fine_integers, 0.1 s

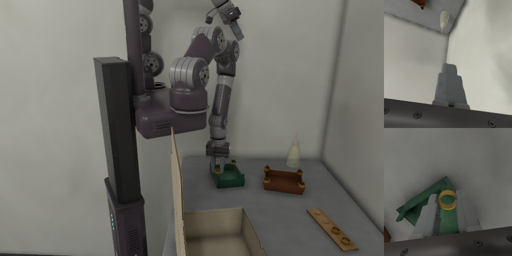R 250 -65 92, 2 2 -100, -75 66 -1, 27. L 428 64 633, 49 -16 -85, 32 95 0, 0. Base. Camera -314 -974 658, 41 85 -33, 90 -44 -1
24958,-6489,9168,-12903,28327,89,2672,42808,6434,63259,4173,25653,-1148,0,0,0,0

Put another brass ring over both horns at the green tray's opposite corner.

25010,-6552,8667,-12889,28327,80,24,42782,6445,63268,4178,25655,-1138,0,4,2,-1
